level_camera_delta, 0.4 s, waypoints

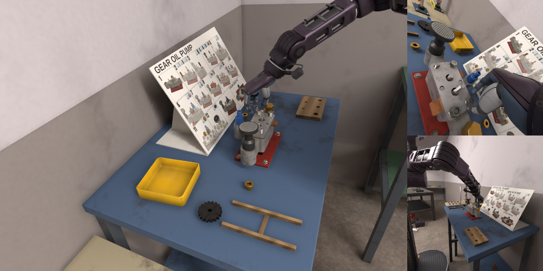R 116 416 706, 1 100 0, -100 0 -7, 11, tips 7 21 105, 13 53 105, 6 36 63, -9 34 55, -18 32 50. Base. Camera 518, -6 57 82, 100 10 0

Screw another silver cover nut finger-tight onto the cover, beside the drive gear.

R508499492500500500495t506505500i499499500m500500499l500500500 B500500500
